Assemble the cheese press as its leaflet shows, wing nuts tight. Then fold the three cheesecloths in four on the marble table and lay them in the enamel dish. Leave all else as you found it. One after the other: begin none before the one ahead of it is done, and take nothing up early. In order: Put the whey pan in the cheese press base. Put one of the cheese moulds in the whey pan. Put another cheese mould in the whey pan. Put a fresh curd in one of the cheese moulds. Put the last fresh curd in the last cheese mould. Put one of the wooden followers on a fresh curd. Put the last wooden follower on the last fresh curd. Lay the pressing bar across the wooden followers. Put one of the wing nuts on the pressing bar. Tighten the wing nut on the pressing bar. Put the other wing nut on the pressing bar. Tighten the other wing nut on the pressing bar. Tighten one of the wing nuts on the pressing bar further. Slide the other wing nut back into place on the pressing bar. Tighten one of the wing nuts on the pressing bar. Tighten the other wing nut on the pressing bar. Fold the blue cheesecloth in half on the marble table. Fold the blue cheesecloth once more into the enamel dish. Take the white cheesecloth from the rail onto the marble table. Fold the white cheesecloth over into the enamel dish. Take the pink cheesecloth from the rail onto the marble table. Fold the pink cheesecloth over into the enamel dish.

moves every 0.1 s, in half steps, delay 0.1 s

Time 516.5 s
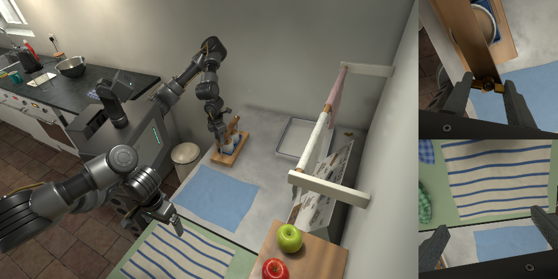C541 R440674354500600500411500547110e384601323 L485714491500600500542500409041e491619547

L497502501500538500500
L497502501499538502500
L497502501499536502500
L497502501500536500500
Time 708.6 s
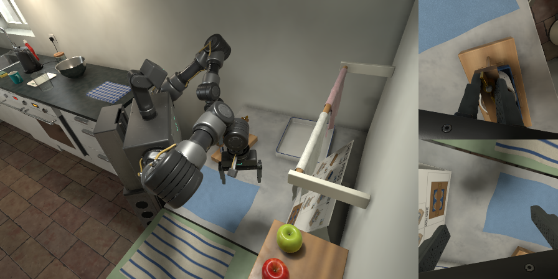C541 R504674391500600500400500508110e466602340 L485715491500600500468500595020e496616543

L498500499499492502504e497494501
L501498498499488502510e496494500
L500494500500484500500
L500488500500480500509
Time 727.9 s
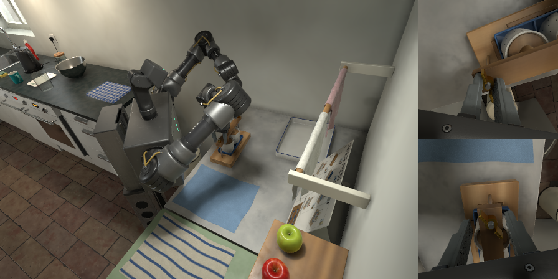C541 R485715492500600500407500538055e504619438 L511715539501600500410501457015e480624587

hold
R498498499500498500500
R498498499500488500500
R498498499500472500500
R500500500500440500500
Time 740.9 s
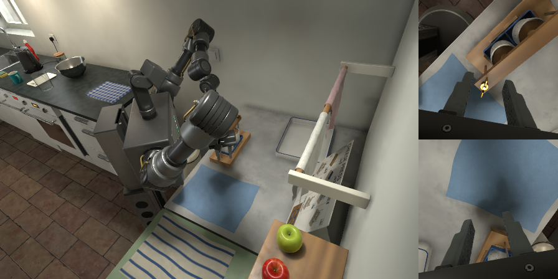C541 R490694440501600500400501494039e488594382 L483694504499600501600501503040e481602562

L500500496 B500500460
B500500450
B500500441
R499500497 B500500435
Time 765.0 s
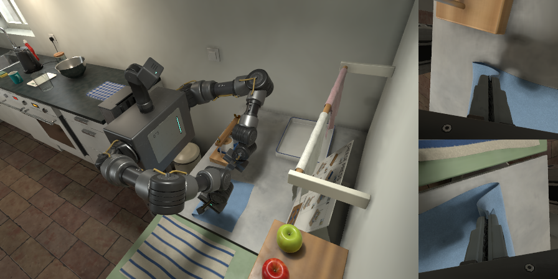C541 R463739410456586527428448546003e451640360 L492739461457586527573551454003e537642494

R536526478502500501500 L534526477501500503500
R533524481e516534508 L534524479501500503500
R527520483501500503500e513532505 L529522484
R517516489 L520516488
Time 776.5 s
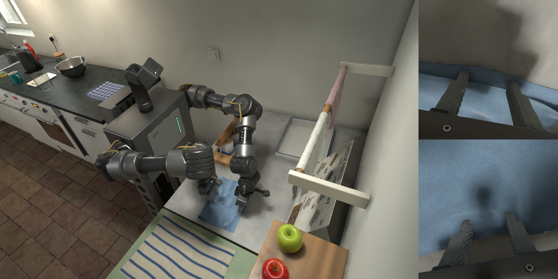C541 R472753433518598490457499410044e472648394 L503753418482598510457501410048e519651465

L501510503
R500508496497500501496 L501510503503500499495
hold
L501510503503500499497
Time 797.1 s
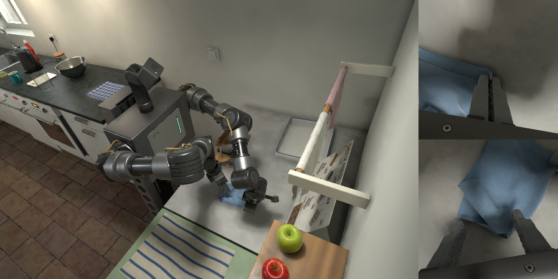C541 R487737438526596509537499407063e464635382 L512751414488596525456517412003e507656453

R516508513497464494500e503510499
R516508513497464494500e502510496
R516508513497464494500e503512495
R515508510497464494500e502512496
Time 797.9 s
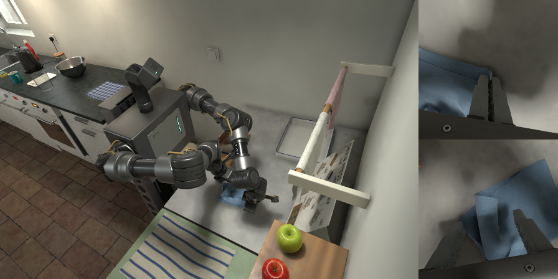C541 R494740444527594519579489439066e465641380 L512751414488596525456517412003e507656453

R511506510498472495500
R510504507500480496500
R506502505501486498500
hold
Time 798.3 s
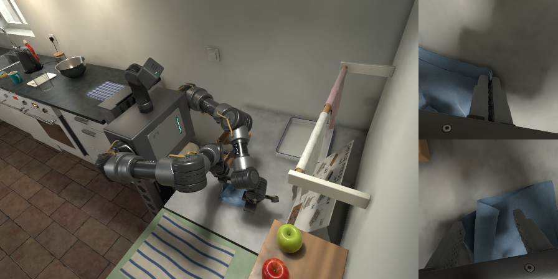C541 R496742446527593523588486454066e465643379 L512751414488596525456517412003e507656453

hold
hold
R498502499500502500503
R496504498503504504512
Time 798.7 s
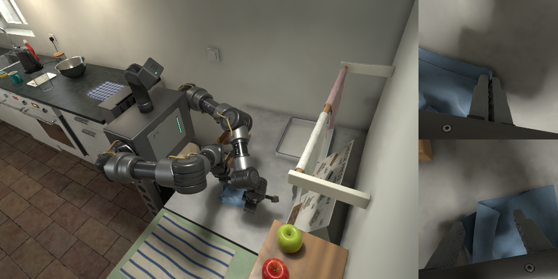C541 R496742446526593524588486455066e465643379 L512751414488596525456517412003e507656453

R492508498505506507500
R489512499508508511513
R488516498507510513500
R488520498507510513503
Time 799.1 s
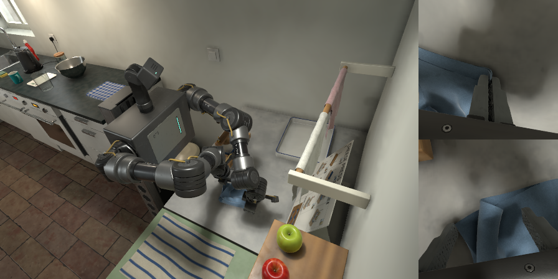C541 R494744445521594527587494450087e464646376 L512751414488596525456517412003e507656453

R490522497507508508500
R492524498506504505500
R493524501503502504500
R493520505
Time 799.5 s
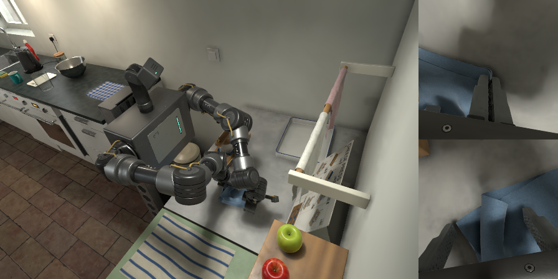C541 R492749445518594529585500447090e464651374 L512751414488596525456517412003e507656453

R491514509
R487506511
R485502512
R481498515
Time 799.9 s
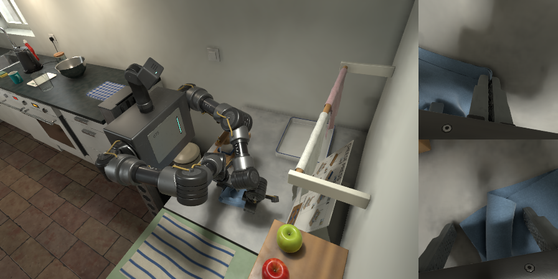C541 R490751447518594529585500447090e465653375 L512751414488596525456517412003e507656453

R481498515
R480498517
R481498515
R481496515e506492514
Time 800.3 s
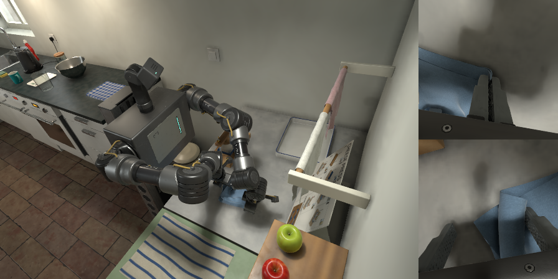C541 R486750450518594529585500447090e466653377 L512751414488596525456517412003e507656453

R479494514e505492512
R479494514e505492512
R481494515e505494512
R484494514e505490516
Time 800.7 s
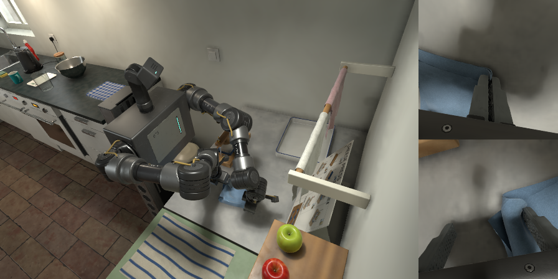C541 R482749453518594529585500447090e467651380 L512751414488596525456517412003e506656453

R481494515
R481494515
R483488511500502500500
R487484507500506500500
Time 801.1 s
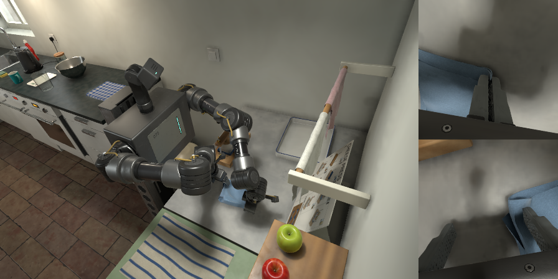C541 R478748455518594529584500446090e468649383 L512751414488596525456517412003e507656453

R493474501497510501500
R497468494497512501500
R500464491497514501500
R501466489497514501500
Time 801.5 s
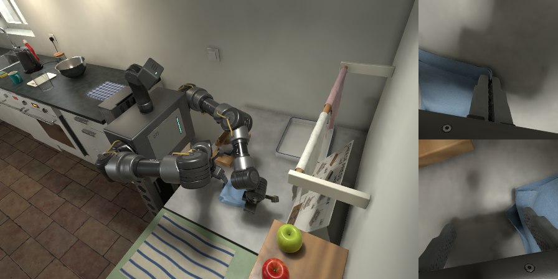C541 R478742455520594526580500440090e467643384 L512751414488596525456517412003e506656453

R503474490497510501500
R501484494497508501500
hold
R500498500
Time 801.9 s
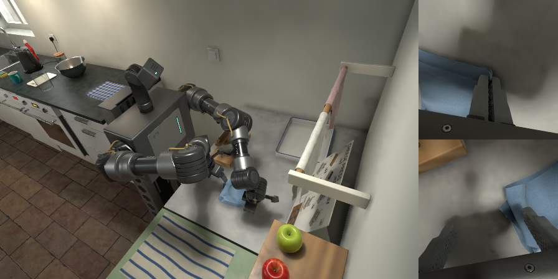C541 R478738453521595523576499435090e466638386 L512751414488596525456517412003e507656453

hold
hold
R499498497502504501500
R499498493501508503494
R500498487501516503500
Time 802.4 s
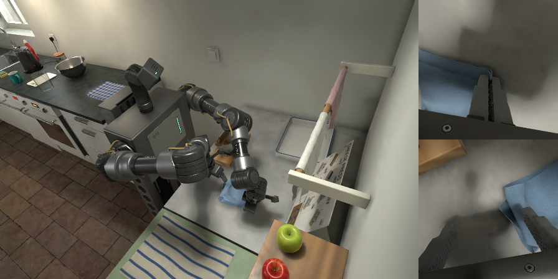C541 R478738453521595523575500434090e466638385 L512751414488596525456517412003e507656453

R501500480501522503490
R502500474501530503500
R502498470501534503494
R501498469501536503500
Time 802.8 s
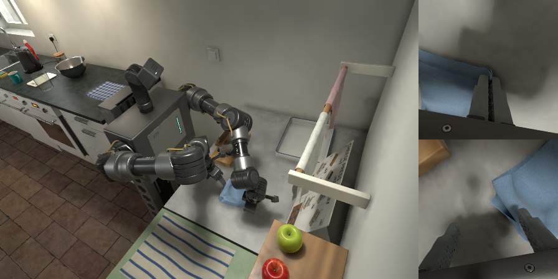C541 R478738448523595520560502420072e465637383 L512751414488596525456517412003e507656453

R500498470502536505494e493486496
R500498470502538505500
R502498470503538504495
R502500470503536504500
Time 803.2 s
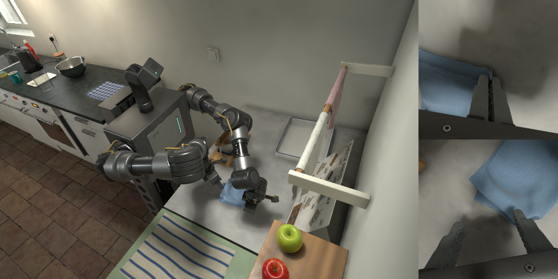C541 R478737442525596515537505407061e463635381 L512751414488596525456517412003e507656453

R502502470503536504496
R502504474504536502500
R503508477504536502500
R505510478504536502500
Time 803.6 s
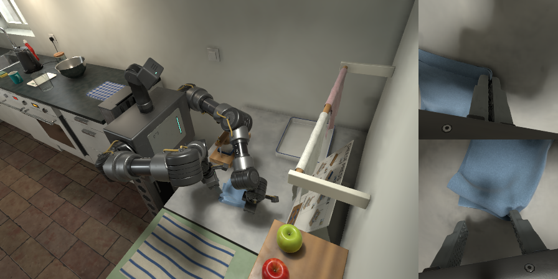C541 R479738437526596512516507402057e462635380 L512751414488596525456517412003e507656453

R505510478504538502495
R505510478504538502500e501502498
R504512480505536503497e499500497
R504512480505536503500e499502497
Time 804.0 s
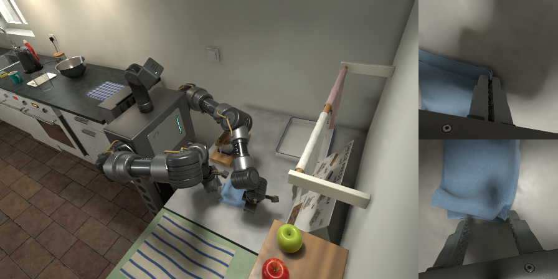C541 R480740432527596507487511401049e462636378 L512751414488596525456517412003e507656453

R504510480504536500500
R504510480504534500500
R504508484504528500497
R502506488502520501500
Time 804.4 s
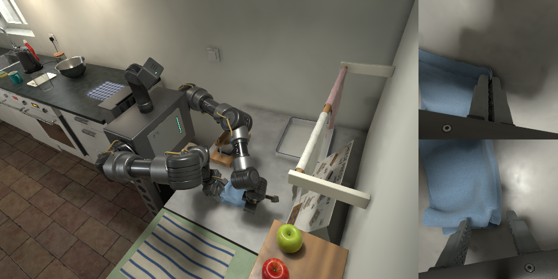C541 R481742428528596504465514408046e462637377 L512751414488596525456517412003e507656453

R502504492500512500500
R501502498500506500500
R500500500
hold
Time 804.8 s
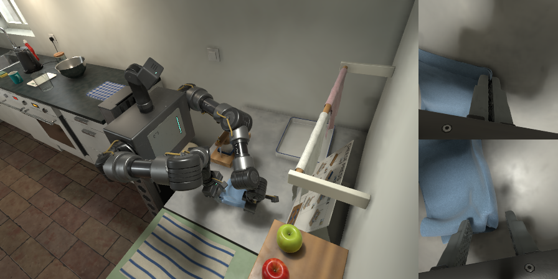C541 R481743427528596503459514410046e462638377 L512751414488596525456517412003e507656453

hold
R502502501
R504504500499500497500
R509510500497500496500
R512514499496500495500
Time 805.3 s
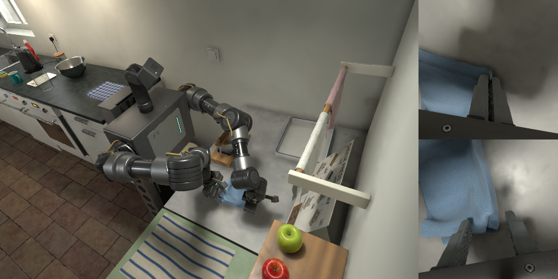C541 R482744427529596502459514410046e463638378 L512751414488596525456517412003e507656453

R512520499496500495500
R512522499
R509522500499500497500
R507518499
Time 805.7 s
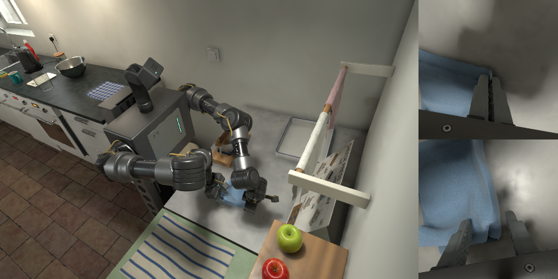C541 R484748427531595500459514410046e465643379 L512751414488596525456517412003e507656453

R503516499
R503514499
R503512499
hold
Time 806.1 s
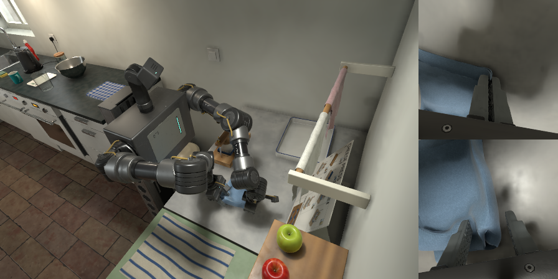C541 R485751427532595500460514410046e465645379 L512751414488596525456517412003e507656453

R500502500
hold
hold
R499500502500500500491
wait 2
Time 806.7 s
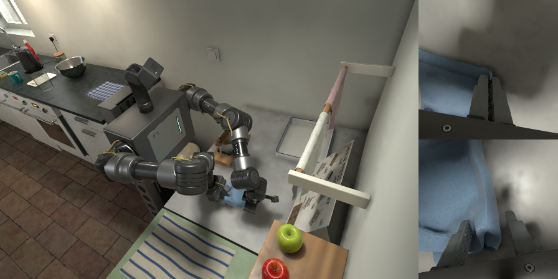C541 R485751427532595500460514410039e465646379 L512751414488596525456517412003e507656453

hold
R500500500500500500491
hold
hold
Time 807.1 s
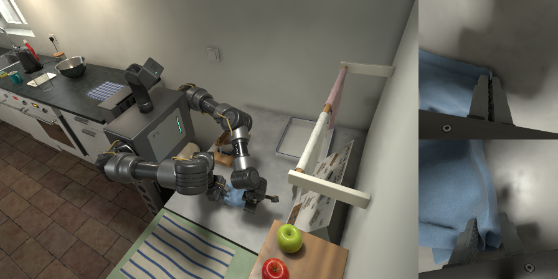C541 R485751427532595500460514410028e465646379 L512751414488596525456517412003e507656453

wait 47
R498500499500500500490
hold
hold
hold
hold
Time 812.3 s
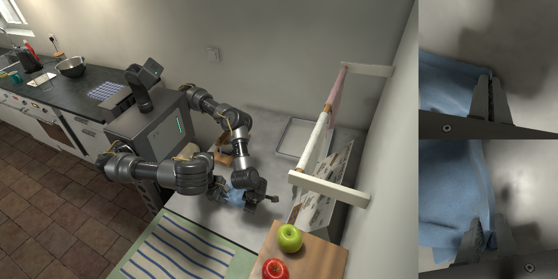C541 R485751427532595500460514410018e465646379 L512751414488596525456517412003e507656453

hold
R500500500500500500492
hold
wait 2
R500500500500500500495
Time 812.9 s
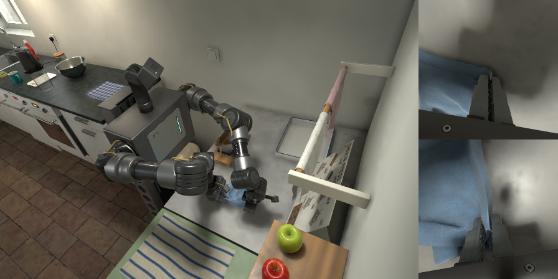C541 R485751427532595500460514410011e465646379 L512751414488596525456517412003e507656453

R500500500498500499495
hold
R499502502500500500500
hold
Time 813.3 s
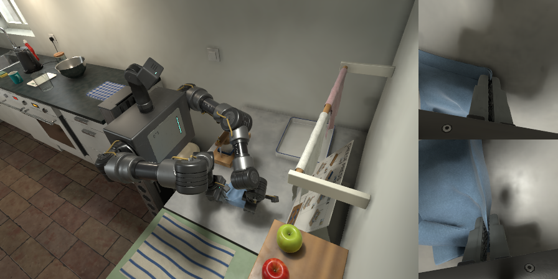C541 R485751427532595500460514410006e466646379 L512751414488596525456517412003e507656453

R500502500500500500490
hold
hold
hold
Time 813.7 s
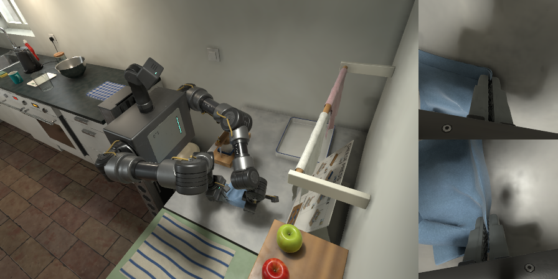C541 R485751427533595500459514410005e465646379 L512751414488596525456517412003e507656453

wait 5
R500500500 L502496501
R501496503499500502500 L503492504498500499500
R503488506501500503500 L505486507497500501500
R504482509 L506480510496500503500
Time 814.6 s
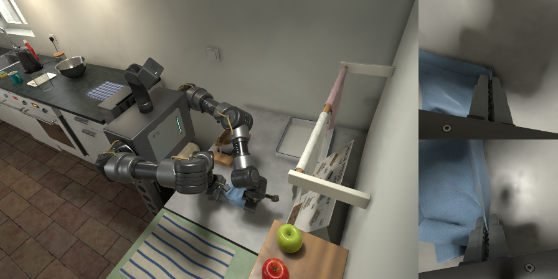C541 R485750427532595500459514410004e465645380 L512749414488596524456516412003e508655454

R508472511498500504500 L510470512494500503500
R510462515495500504500e501458528 L512462515494500503500
R512454520495500504500e500448538 L514456521494498503500
R513450523494500503500 L514452525494496503500
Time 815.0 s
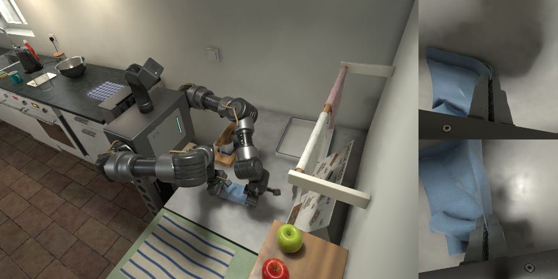C541 R487743430529596498459511409003e465637384 L514742417486597519456512411003e515648461

R512450520494498503500 L512452524491494504500
R511448517491494504500 L514450521491494504500
R511448510491490504500 L513450518492490503500
R510446503492488503500 L514448516494486503500
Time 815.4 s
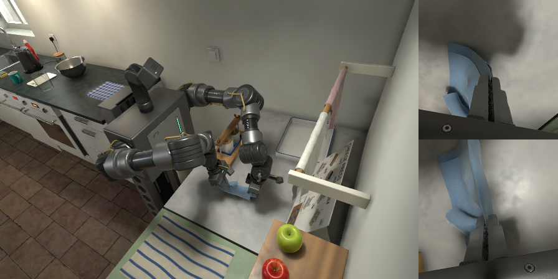C541 R489732433527596494462505408003e464627391 L517732422483598513460505408003e523641471

R507444495493484501500 L511448513494482503500
R506442489493480501500 L512446511493480501500
R507446488493478501500 L511448510493478501500
R506450485491478500500 L511450508493476501500
